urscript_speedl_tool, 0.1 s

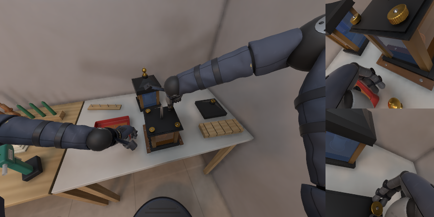R 40 410 429, -1 100 0, 16 0 99, 19, tips 15 28 125, 24 63 126, 6 63 125, -10 42 57, -22 41 52. L -161 512 279, -1 100 0, -26 0 -97, 40, tips 15 -19 124, 24 -74 125, 6 -74 125, -10 -40 66, -21 -39 60. Base. Head 0 45. Camera 589, 0 70 71, 100 0 0

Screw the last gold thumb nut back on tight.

speedl(in_tool([0.000, 0.000, 0.000, 0.03, -0.08, 2.00]), a=5) # right
rq_move(243) # right
set_thumb([0.000, 0.000, 0.000]) # right
set_index([-0.001, 0.009, -0.001]) # right
set_middle([0.000, 0.000, 0.000]) # right
set_ring([0.000, 0.000, 0.000]) # right
set_little([0.000, 0.000, 0.000]) # right
speedl(in_tool([0.000, 0.000, 0.000, 0.00, 0.00, 0.00]), a=5) # left
rq_move(150) # left
set_thumb([0.000, 0.000, 0.000]) # left
set_index([0.000, 0.000, 0.000]) # left
set_middle([0.000, 0.000, 0.000]) # left
set_ring([0.000, 0.000, 0.000]) # left
set_little([0.000, 0.000, 0.000]) # left
set_base([0.000, 0.000, 0.00])
set_head([0.00, 0.00])
